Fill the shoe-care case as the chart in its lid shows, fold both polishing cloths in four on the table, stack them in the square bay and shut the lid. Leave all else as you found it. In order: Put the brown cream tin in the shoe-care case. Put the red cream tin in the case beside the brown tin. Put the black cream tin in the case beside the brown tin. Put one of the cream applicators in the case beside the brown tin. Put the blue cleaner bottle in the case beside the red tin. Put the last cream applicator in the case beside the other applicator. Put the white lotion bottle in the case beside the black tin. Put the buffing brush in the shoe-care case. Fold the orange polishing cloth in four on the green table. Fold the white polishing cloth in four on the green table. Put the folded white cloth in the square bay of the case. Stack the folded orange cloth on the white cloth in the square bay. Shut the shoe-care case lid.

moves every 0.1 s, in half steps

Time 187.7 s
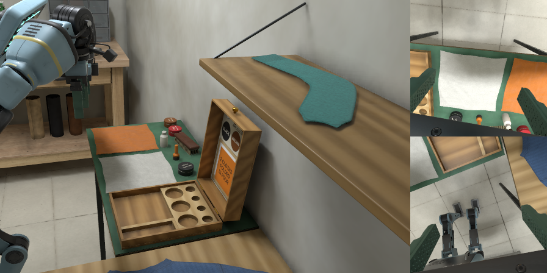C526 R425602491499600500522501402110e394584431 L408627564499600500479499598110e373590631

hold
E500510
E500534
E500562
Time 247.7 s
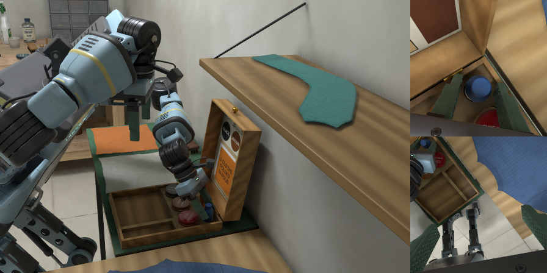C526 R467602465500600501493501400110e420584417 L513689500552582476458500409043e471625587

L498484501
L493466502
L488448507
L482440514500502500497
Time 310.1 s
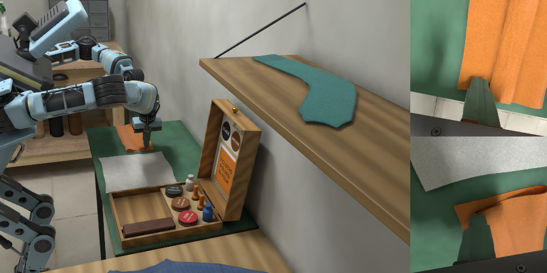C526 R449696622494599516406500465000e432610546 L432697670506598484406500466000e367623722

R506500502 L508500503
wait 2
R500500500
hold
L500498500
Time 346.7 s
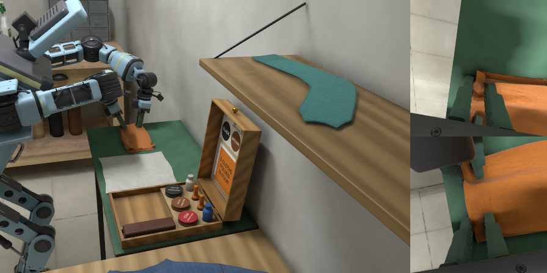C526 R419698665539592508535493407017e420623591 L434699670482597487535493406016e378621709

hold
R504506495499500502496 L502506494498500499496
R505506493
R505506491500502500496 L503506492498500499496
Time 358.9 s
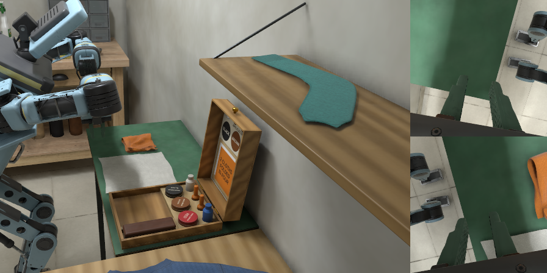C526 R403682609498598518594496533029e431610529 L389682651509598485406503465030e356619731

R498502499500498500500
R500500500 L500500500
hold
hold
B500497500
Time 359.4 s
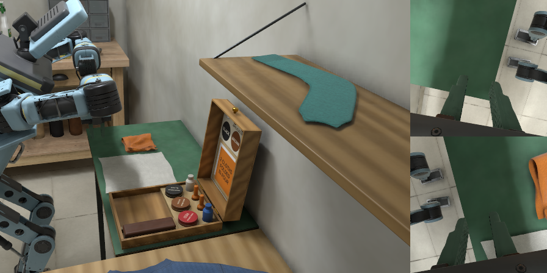C526 R403683608498598518594496534029e431610529 L389683651509598484406503466030e355619731

B500493500
B500489500
B500485500
B500481500
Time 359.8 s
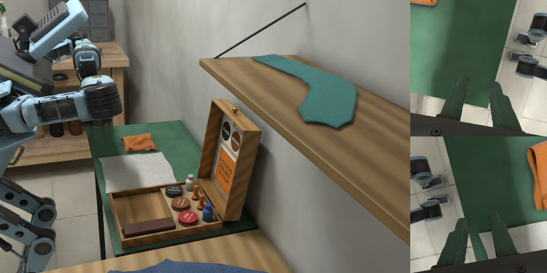C526 R405683604498598517594496534029e432610525 L390683647509598484406503466030e357619727

B500478500
B500474500
B500471500
B500468500
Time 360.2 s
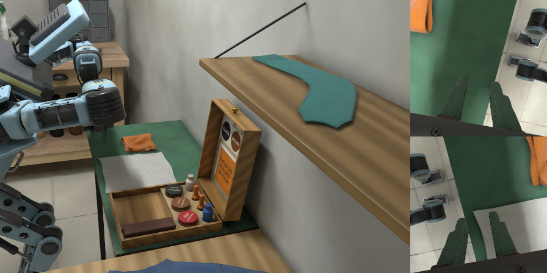C526 R409683592498598517594496534029e436610514 L395683634509598484406503466030e361619716

B501466500
B501465500
B500464500
B500463501
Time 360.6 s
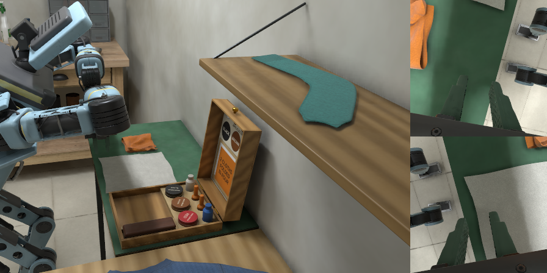C526 R415683577498598517594496534029e441610500 L400683620509598484406503466030e366619702

B500463501
B500463500
B500465500
B500466500
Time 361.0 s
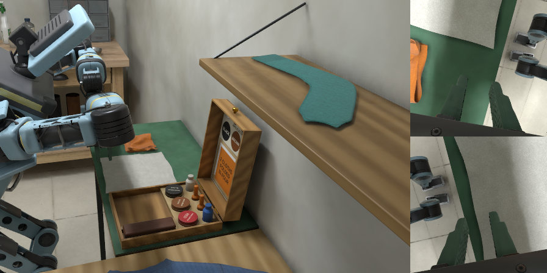C526 R420683562498598518594496534029e447610484 L406683604509598484406503465030e372619686

B500468500
B500470500
B501472500
B501476500
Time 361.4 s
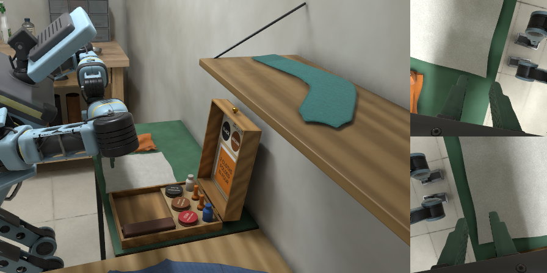C526 R425683550498598518594496534029e452610472 L410683592509598485406503465030e376619674

B500480500
B500484500
B500487500
B500492500
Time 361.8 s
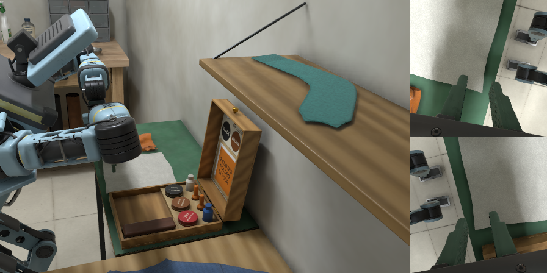C526 R427683544498598518594496534029e454610465 L413683586509598485406503465030e379619666

B500496500
hold
hold
hold
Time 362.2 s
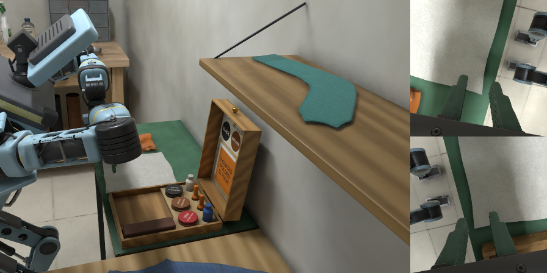C526 R427683543498598518594496534029e455610464 L413683586509598484406503465030e379619666

hold
R500506500 L500506500
R499512502 L499514502
R499522502 L499522502
R501528503 L499526502
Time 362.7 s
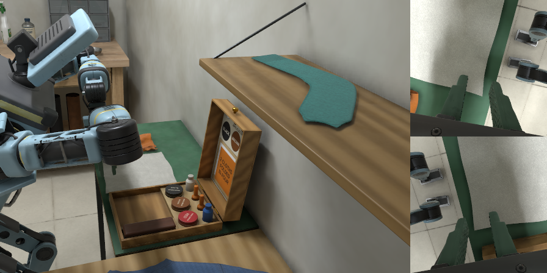C526 R427685544498598517594496534029e455611464 L413685586509598484406503465030e379621666

R501530503 L499532504
R499532502500498500500 L499534504
R499534502 L499534504501500498500
R499532502 L499532502
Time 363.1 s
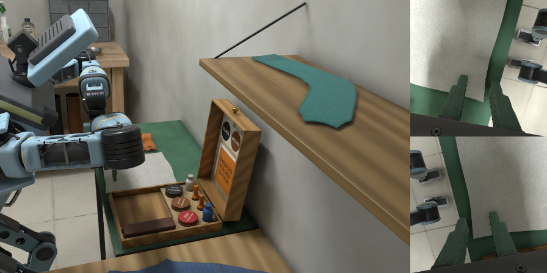C526 R427693544497598517594496535029e457616466 L413693586510598485406504465030e380625666

R500530500 L497532501
R500528500e503512510 L499528502e503510499
R499520502 L499520502
R499514502 L500514500
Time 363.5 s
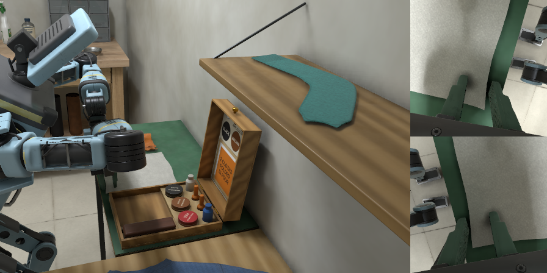C526 R427698544498598517594496535029e458619468 L412698587510598485406504466030e380628666

L500508500
hold
hold
R502506501500500500497 L502506501500500500496
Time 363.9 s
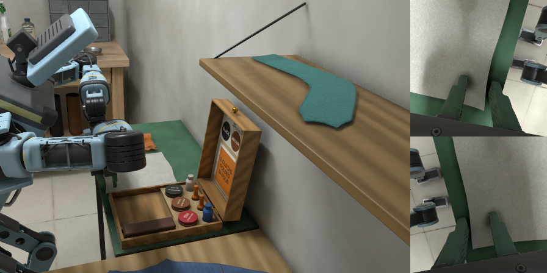C526 R427698544497598517594496535029e458619468 L412699587510598485406504466030e380628666

R504506501501500498493 L504506501500500500493
R508506503 L508506503
R511506504501500498496 L509506503501498498496
L511506504
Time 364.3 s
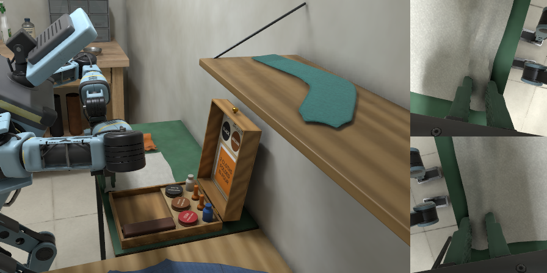C526 R427698544497599517594497535019e458619468 L413699587510598485406504465018e380628666

R513506505503500499495 L509506503500500500496
R513506505
R511506504 L508506503
hold
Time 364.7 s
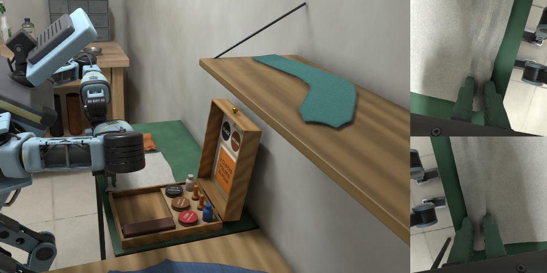C526 R428698545497598518594496535014e458619468 L413699587509598485406504465013e380628666

hold
hold
R509506503501502498496 L508506503501500498497
L509504505
R506506502500500500497 L509504505500500500496
